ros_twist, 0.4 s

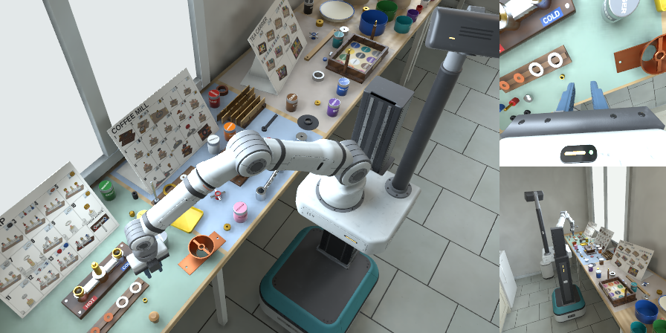R 645 -314 122, 0 0 -100, -95 31 1, 27. Base. Camera 950 290 1410, -49 -38 -78, -61 80 0

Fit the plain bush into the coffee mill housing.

twist: {linear: {x: 0.000, y: 0.000, z: 0.000}, angular: {x: 0.00, y: 0.00, z: 0.00}}
gripper: {position: 0.027}
cmd_vel: {linear: {x: 0.101, y: 0.000}, angular: {z: 0.000}}
